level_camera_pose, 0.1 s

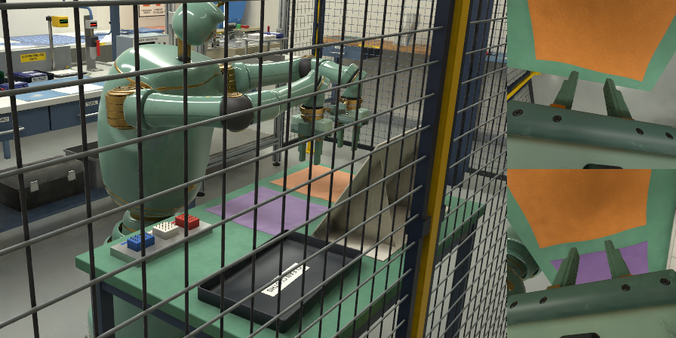R 176 513 1623, 0 100 -1, 77 -1 -63, 40. L 309 517 1788, 0 100 0, -77 0 64, 40. Base. Camera 615, 1 32 95, 100 -3 0
R544628656500600499577499437040 L577629697500600500423500564040 B500500500

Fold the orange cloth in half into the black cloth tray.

R544629656 L577630697
